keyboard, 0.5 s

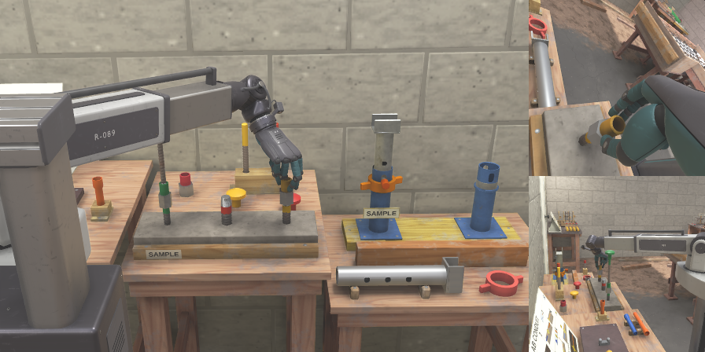R 42 646 1323, -1 100 -1, 69 0 -72, 28, tips 16 26 122, 24 69 123, 6 69 123, -8 28 70, -16 30 60. Base. Camera 1566, -1 43 90, 100 2 0

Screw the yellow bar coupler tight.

> f1 w1 q60 j1 z2 thumb -1 -1 0 index 0 1 0 middle 1 2 0 ring -1 3 7 little -2 2 7
